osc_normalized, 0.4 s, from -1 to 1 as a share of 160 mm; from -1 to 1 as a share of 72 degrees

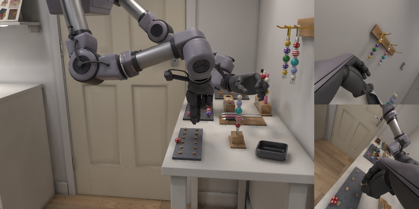R 443 -278 68, 0 0 -100, 0 100 0, 3, tips 15 37 124, 21 55 125, 5 56 125, -12 43 55, -28 39 51. L 619 -186 142, 0 -98 -19, -95 6 -29, 21, tips 15 -29 125, 22 -65 126, 5 -65 125, -12 -65 122, -32 -65 109. Base. Camera 481 -1140 338, -17 95 -25, 99 17 -2

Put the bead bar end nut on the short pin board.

[-0.081, 0.004, -0.155, 0.000, 0.000, 0.000, 1.00, 0.000, 0.000, 0.000, 0.000, 0.000, 0.000, 0.000, 0.000, 0.000, 0.000, 0.000, 0.000, -0.002, 0.008, -0.004, 0.000, 0.000, 0.000, 0.000, 0.000, 0.000, 0.58, 0.000, 0.000, 0.000, 0.000, 0.000, 0.000, 0.000, 0.000, 0.000, 0.000, 0.000, 0.000, 0.000, 0.000, 0.000, 0.000, 0.000, 0.000]
